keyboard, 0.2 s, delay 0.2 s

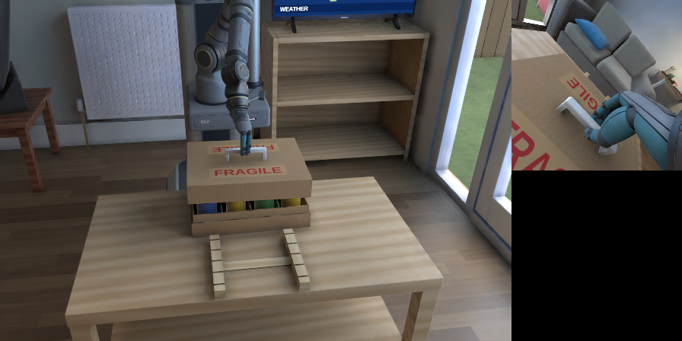R -30 610 1187, 0 100 0, 15 0 -99, 10, tips 13 27 104, 17 49 105, 3 49 105. Base. Camera 1256, 0 49 87, 100 0 0

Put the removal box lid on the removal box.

> d8 f5 s7 i2 q1 j2 x10
